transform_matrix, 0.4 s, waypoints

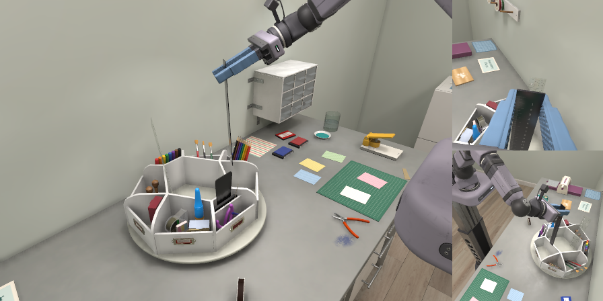R 654 -9 457, 49 72 -49, 83 -56 0, 31. Camera 110 521 666, 61 -62 -50, -72 -70 -1
matrix: 0.270 0.827 0.493 0.654 0.405 -0.562 0.721 -0.009 0.874 0.005 -0.486 0.457; gripper: 0.031

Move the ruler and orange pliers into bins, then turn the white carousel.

matrix: 0.257 0.848 0.463 0.652 0.421 -0.529 0.736 -0.001 0.870 0.005 -0.494 0.361; gripper: 0.000
